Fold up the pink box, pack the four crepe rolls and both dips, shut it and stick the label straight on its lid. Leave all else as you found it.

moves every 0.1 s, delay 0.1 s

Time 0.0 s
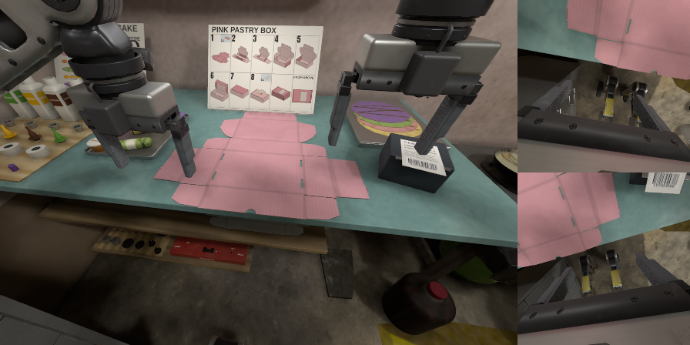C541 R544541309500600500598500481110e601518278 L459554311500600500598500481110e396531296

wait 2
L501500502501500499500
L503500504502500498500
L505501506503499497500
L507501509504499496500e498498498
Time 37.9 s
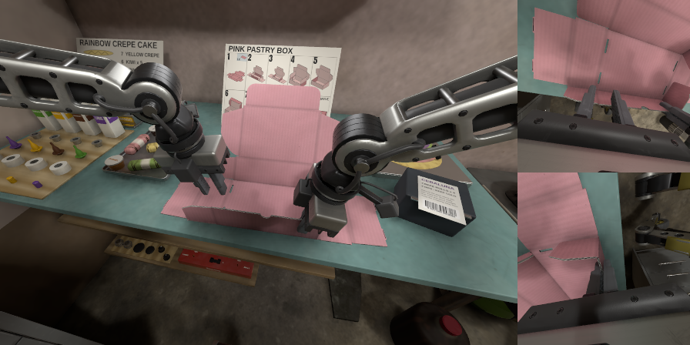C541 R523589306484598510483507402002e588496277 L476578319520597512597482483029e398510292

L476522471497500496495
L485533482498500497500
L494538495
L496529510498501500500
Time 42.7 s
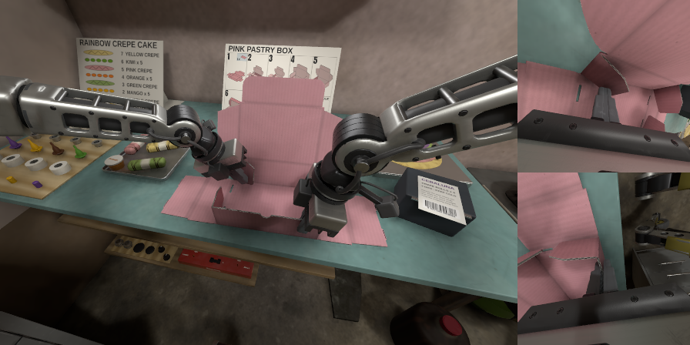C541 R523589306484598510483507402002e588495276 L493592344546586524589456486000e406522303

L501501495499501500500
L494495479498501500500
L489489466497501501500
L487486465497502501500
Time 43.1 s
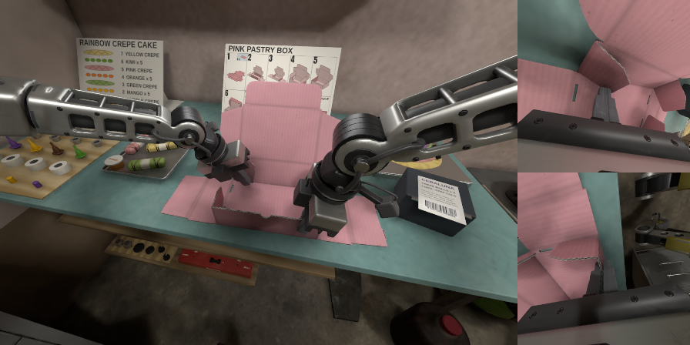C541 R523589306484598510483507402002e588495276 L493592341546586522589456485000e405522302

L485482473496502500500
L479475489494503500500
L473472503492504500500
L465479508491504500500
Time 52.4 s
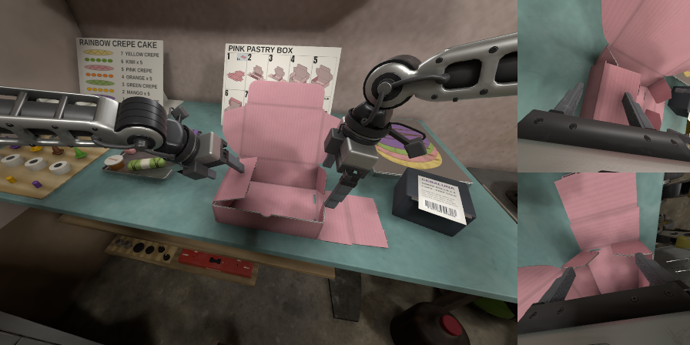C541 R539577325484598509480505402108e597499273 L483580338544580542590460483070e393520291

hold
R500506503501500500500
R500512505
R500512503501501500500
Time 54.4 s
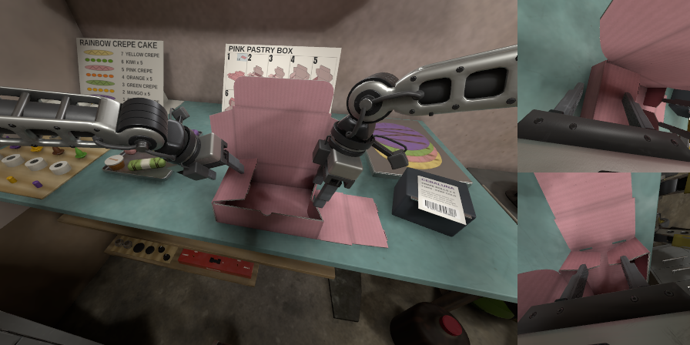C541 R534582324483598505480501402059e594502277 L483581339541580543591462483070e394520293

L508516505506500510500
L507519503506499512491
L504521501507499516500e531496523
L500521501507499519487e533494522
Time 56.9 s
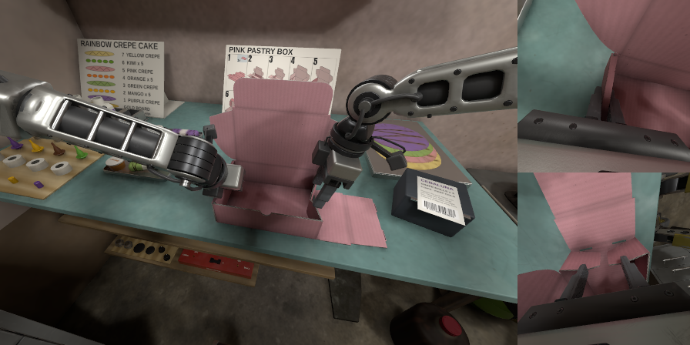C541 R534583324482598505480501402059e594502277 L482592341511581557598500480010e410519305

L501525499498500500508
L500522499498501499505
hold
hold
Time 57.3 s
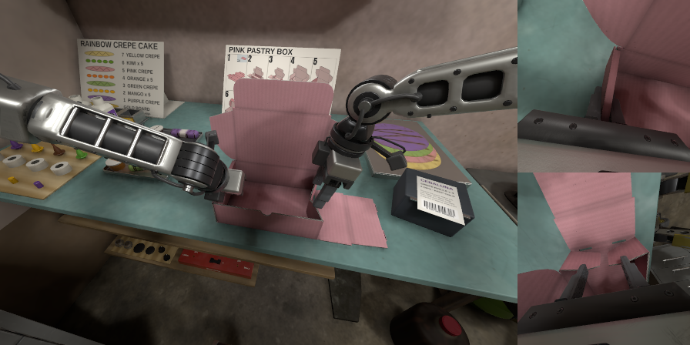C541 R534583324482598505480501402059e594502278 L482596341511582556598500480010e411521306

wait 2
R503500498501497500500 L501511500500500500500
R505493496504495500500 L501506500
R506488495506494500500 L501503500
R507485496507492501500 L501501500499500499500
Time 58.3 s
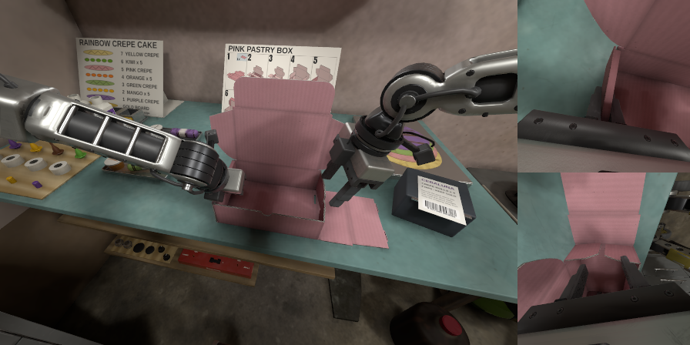C541 R540577320476596514510517402054e606502266 L482595340511583555598500480009e409520304

R501499497508475501500 L473500503e476502484
R498500498509475502490 L470500504e471511480
R496501498509475502500 L469501504e469512477
R495502499508475502489 L469501504e472509476
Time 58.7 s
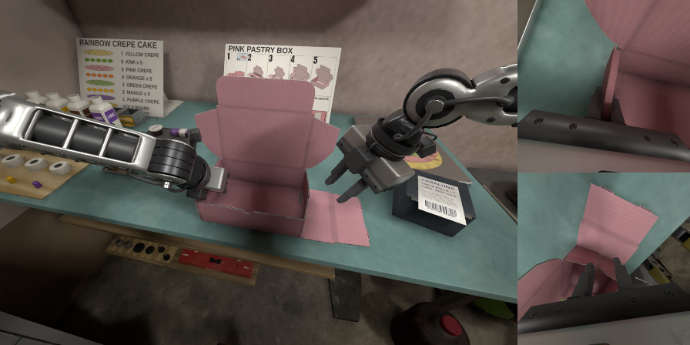C541 R540576319468593516545530416033e611507264 L470595342511583555598500480009e397523296

R497507500508476502500 L470500504e474512475
R500513501509476502494 L472500504500499500500
R508519500509476502500 L479502502
R515524500509476502494 L488503501
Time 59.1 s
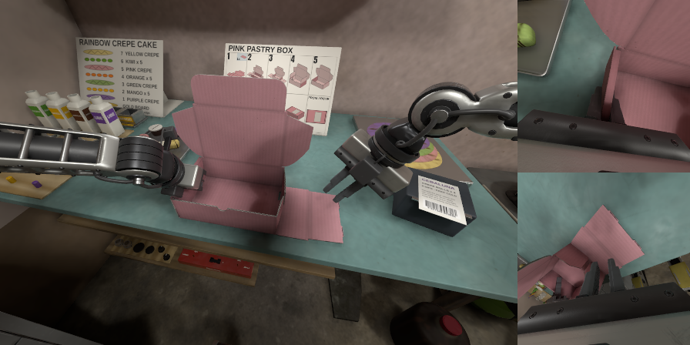C541 R539579319461591515568540438016e613512264 L458595343511583555598500480009e389526288

R519525500509476502500 L495505501
R519522500508477502489 L498507501
R513515500506482502500
R507509501504488501500
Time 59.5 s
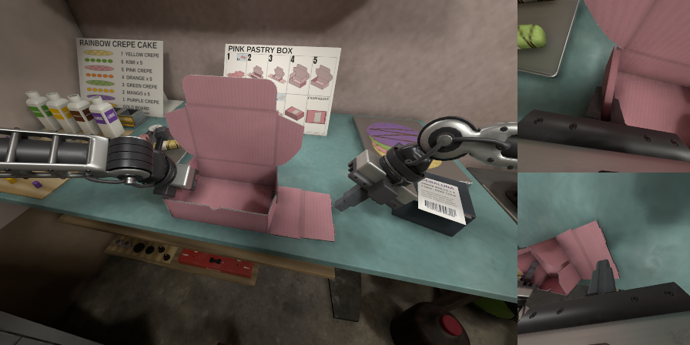C541 R547589319453588511583548472000e618523260 L455595344511583555598500481009e387527285

R502504501502494500500
hold
hold
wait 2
R500500501
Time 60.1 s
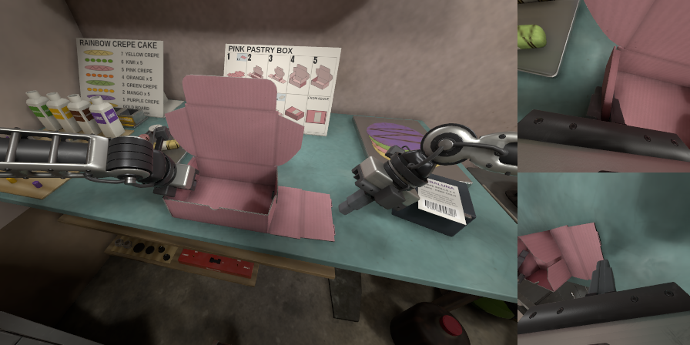C541 R549591319451587509585550483000e619526259 L455595344511583555598500481009e387527285

hold
R499499501
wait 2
R500501501
L499507501500500499500
L499506501499500496500
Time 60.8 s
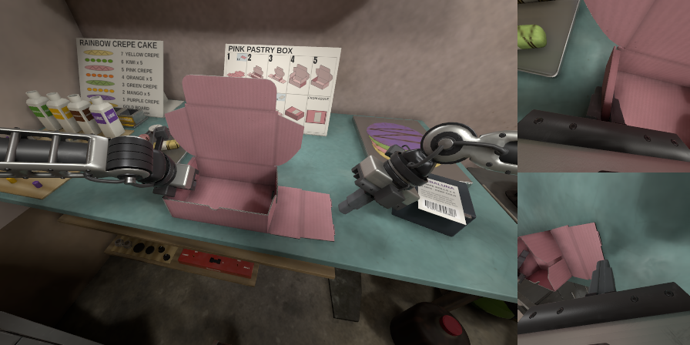C541 R548591319451587509585550483000e619526260 L455595344511583555598500481009e387527285

L499505501499500493500
L499504501498500493500
R499501501 L499504501498500493500
R499502501 L500503500498499493500
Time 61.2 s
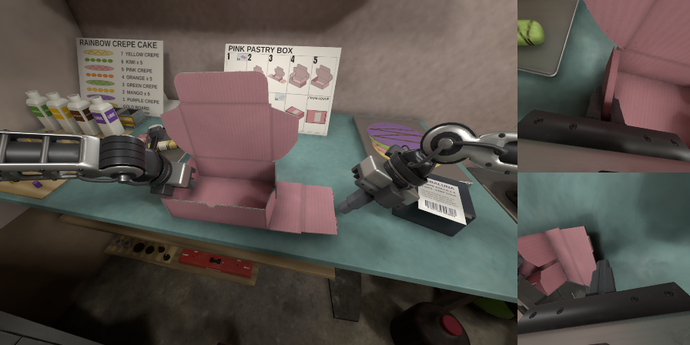C541 R548591319451587509585550483000e619526260 L455595344519582553598490480009e384528281

R496505501 L500502500499499495500
R493508501
R493509501
R493509501e496499506 L500503500500500501500
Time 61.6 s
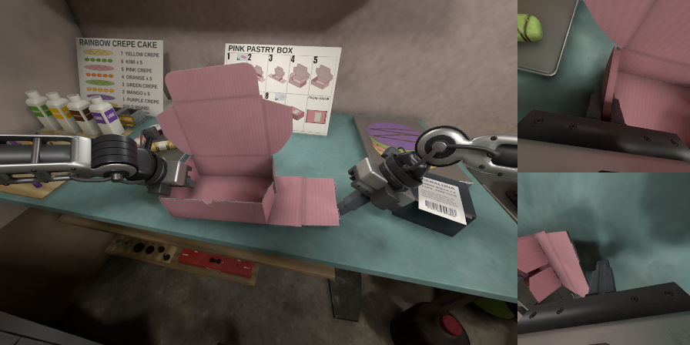C541 R546593319451587509585550483000e618527261 L455595344523582553597485481009e383529279

R495507501 L501503500500500503500
R497503501 L501504500501500506500
L501505500501500507500
L500506500501500506500
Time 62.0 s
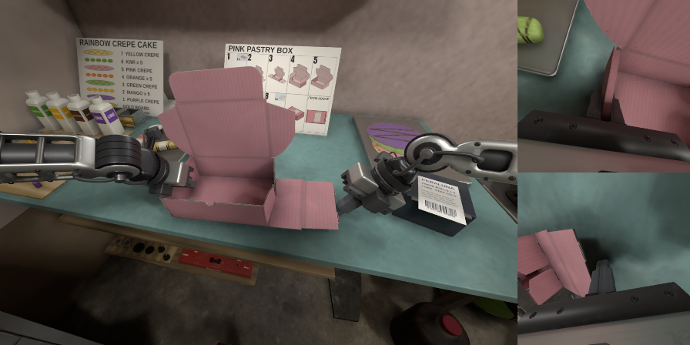C541 R544596320451587509585550483000e617526263 L455595344518583554598492481009e385528283

R500499500 L500507500501500505500
R499496500 L500507500501500505500
R498491501
R496485502
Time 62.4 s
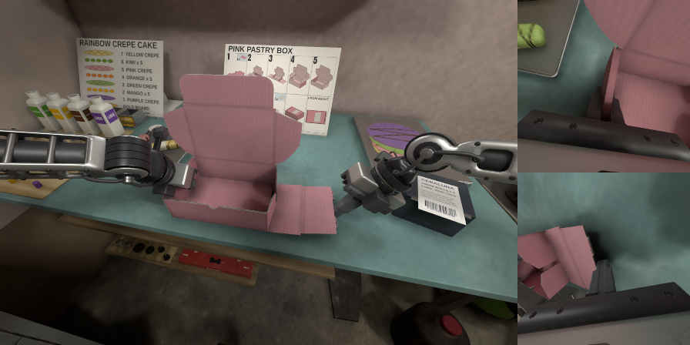C541 R544595320451587509585550483000e617526263 L455595344512583555598499481009e386527285

R493479502 L500507500500500501500
R488474503
R484473504
R480473505
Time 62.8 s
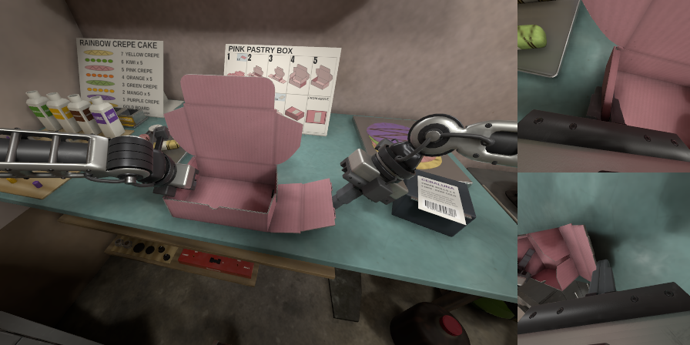C541 R540585320451587509585550483000e615521265 L455595344511583555598500481009e387527285

R478476505503502499500e488481509
R476480505507504496500
R479487506509505494514
R484496508509505494509
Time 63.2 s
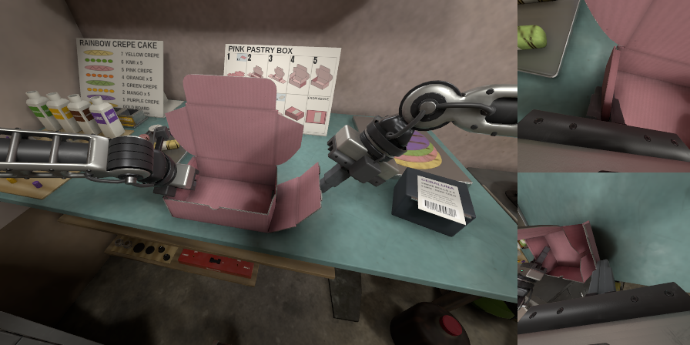C541 R532575322454588515586548483000e611514267 L455595344511583555598500481009e387527285

R487501509510506495531
R487504510511506495500
R485504511511505496537
R481503511510505497500
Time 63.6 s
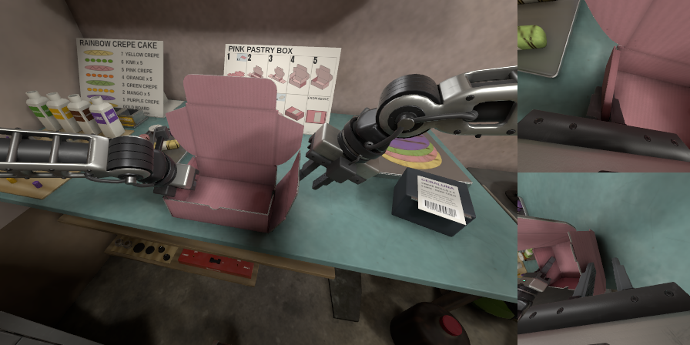C541 R525575326465587534589543483046e602506272 L455595344511583555598500481009e387527286

R479502511509505498523
R477502510507504499500e476492514
R478503508506503499500
R480505507506502499500
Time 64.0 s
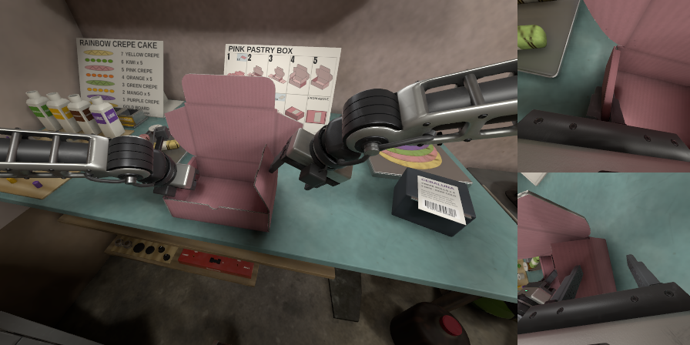C541 R517576330470583546589542482079e595503277 L455595344511583555598500481009e387527285

R484509506505502498500
R489512505503502497500
R493510504502501497491
R497507502501501498500
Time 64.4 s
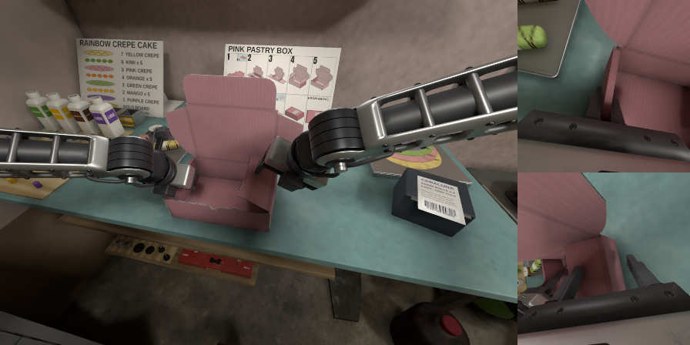C541 R510579332474580553590541483079e587504282 L455596344510583555598500481009e387527286

R500505501
hold
hold
hold
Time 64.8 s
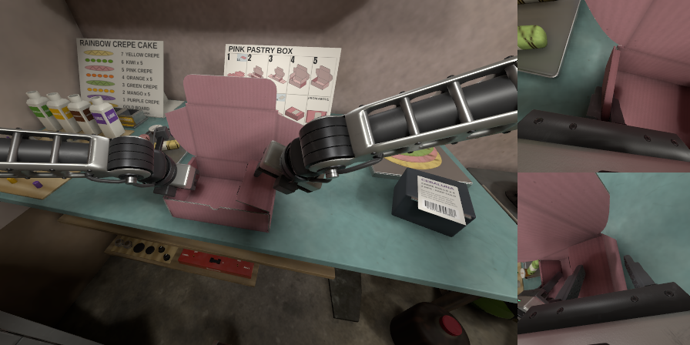C541 R509580333475580555590540483070e585505283 L455596344510583555598500481009e387527286

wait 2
R499506503500501495500
R497511506501501490495
R495516506502501488500
R494519504502501486489
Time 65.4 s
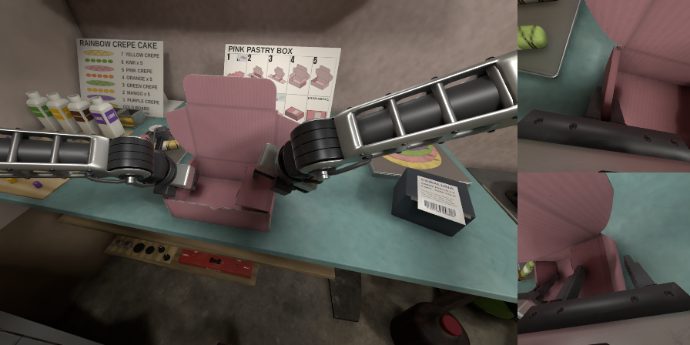C541 R509582334481581556593534483066e580505285 L455596344510583555598500481009e387527286

R496521502501501482500
R500521500499501479488
R505516499498501481500
R508508499498500487487
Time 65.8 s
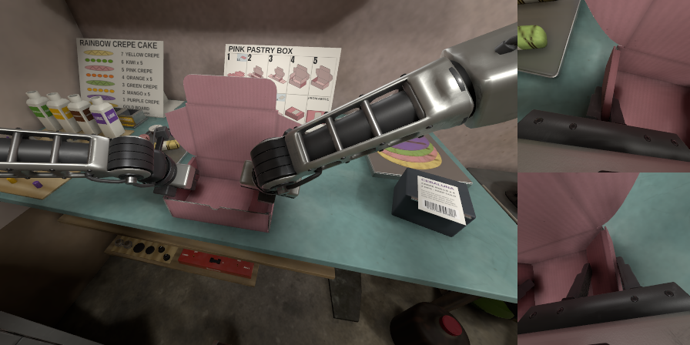C541 R507591335503582557598509482044e564506290 L455596344510583555598500481009e387527286

R509501499500500496500
R508496500501500504485
R505496500501500506500e514494496
R504498500501501505490
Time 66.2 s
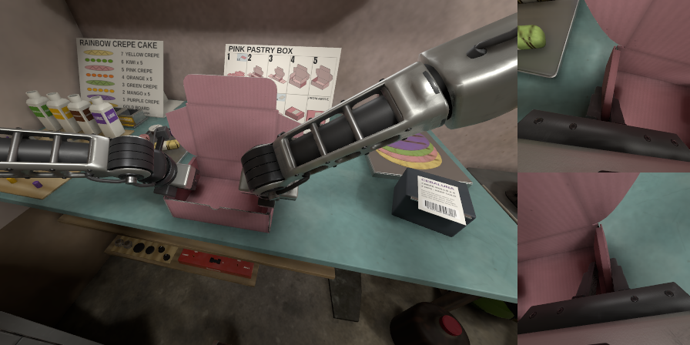C541 R510592334509582557598502482021e563506289 L456596344511583555598500481009e387527286

R502498501501501502491
R501498501500500500493 L498507500
hold
R500499501500500501494
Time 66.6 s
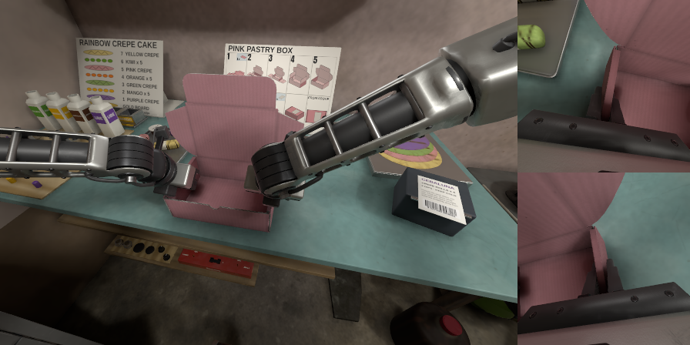C541 R511591334506582557598506481012e565504289 L456595344511583555598499481009e387527285

R500499501500500501494
hold
hold
hold
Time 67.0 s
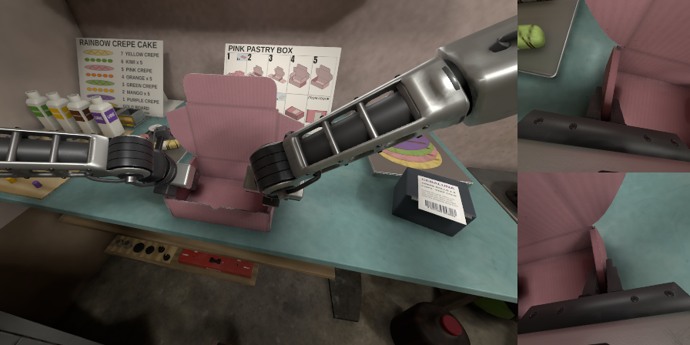C541 R511591333507582557598505481011e564504289 L456595344511583555598499481009e387527285

R500501501500499498500
R500503501499499496500
R499506501500499498500
R499510501
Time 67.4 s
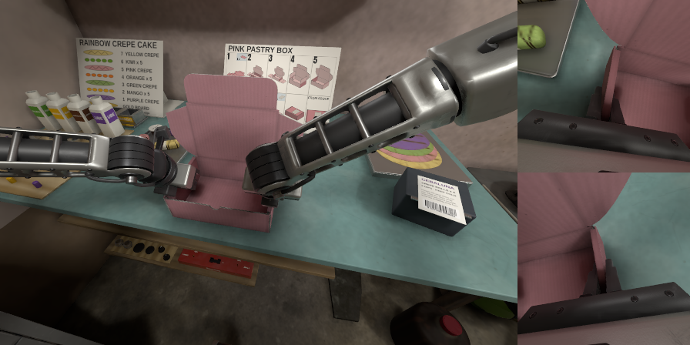C541 R511592334511582556598500481009e562505289 L456595344511583555598500481009e387527286

R499516500
R499522500
R499526500499499500505
R499526500
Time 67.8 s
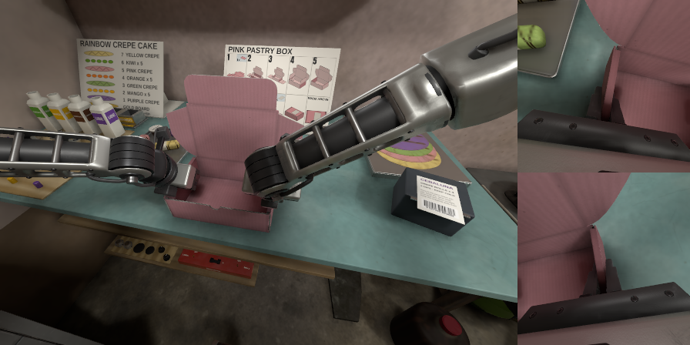C541 R511593334511581558598500481009e561506291 L455595344511583555598500481009e387527286

R499523500
hold
hold
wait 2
R499511501500500500500 L499504500
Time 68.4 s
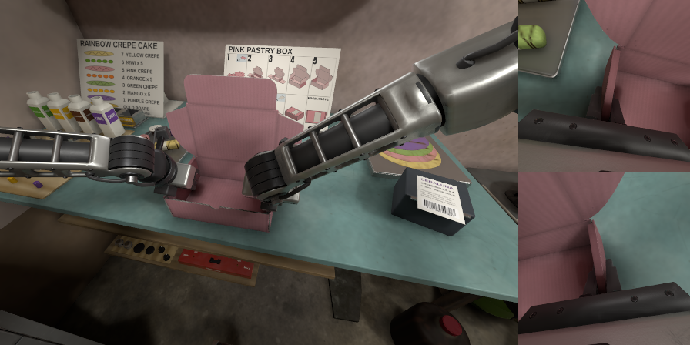C541 R511595334511582556598500481009e561507291 L455595344511583555598500481009e387527286

R499505502499500500500 L499502501501500500500
R501503507 L500500506
R502501515 L502500514
R505501521 L505500521
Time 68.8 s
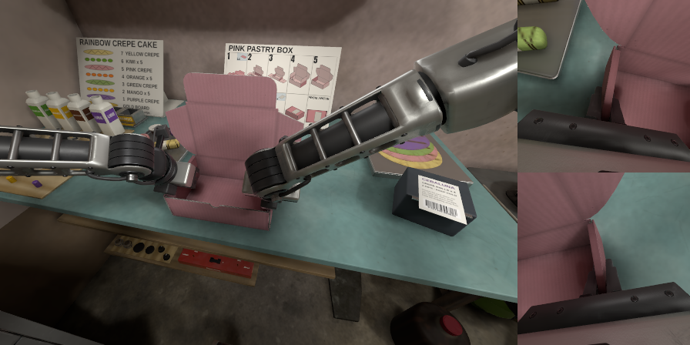C541 R511595335511582556598500482009e562507290 L456595345510583555598500481009e387527286

R505500525 L505500524
R505501525 L505500524
R504501522 L504500521e512495512
R503499513 L504499514
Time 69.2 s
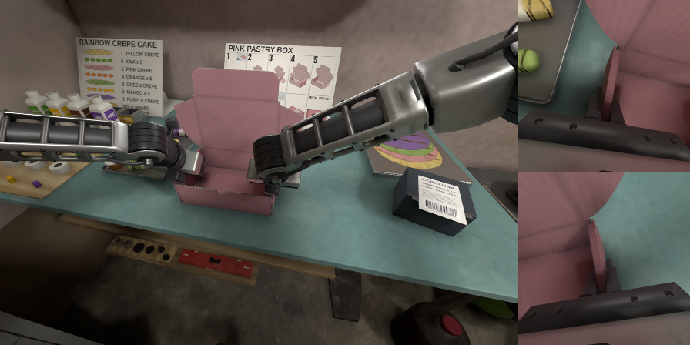C541 R513595346510583556598500482009e563510291 L457595356510583555598500481009e392526291

R502497504501501500514 L504497505501500500505
R500489497500501500503 L502493499
R499480494498500500516 L501486497500500500515
R499469492497500501500 L500474495498500500500
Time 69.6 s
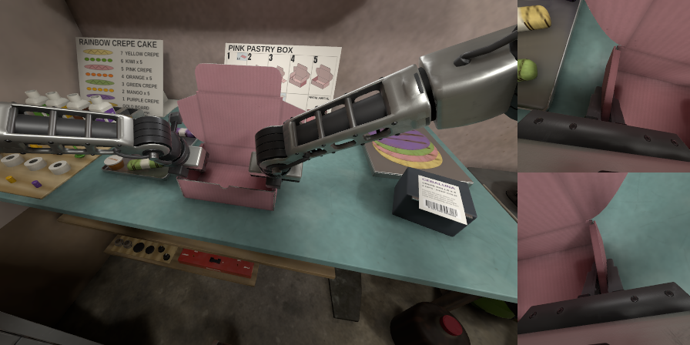C541 R514591347511583555598500481012e563509290 L459593357510582556598500481022e394524293

R499462491497500501511e507475489 L499466492496500500508
R502465490498500500500 L496465491
R506472490 L493469492498500501500
R512478490 L488474494
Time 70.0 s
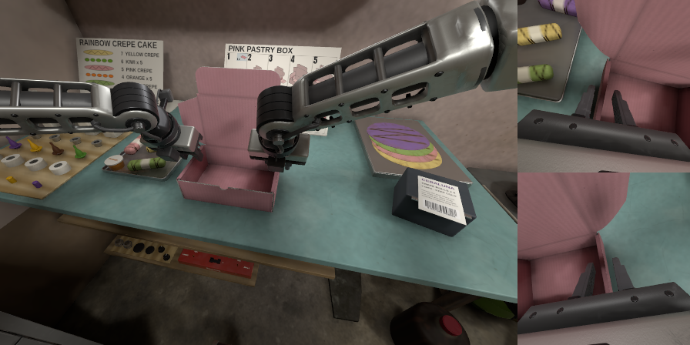C541 R514577343510585553598500481032e567500286 L457579354510584553598500481032e391520289

R519480488499501501500 L482477495499499500500
R522482486497506505500 L475481495497496497500
R525484486494513510500 L472483496494492495500
R525488487490520516500 L471486497488484491500
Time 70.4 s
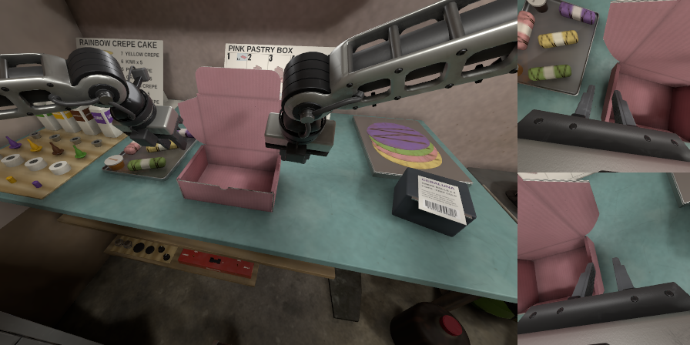C541 R522568337508587549597505475032e576494281 L448569352511586550599497485032e386520282

R524490487488526521500 L472488497483477487500
R522492489487529523500 L474491497480472484500
R519492490486529524500e532509486 L477492497479471483500e501496498
R516493492487527523500 L481493498479472483500
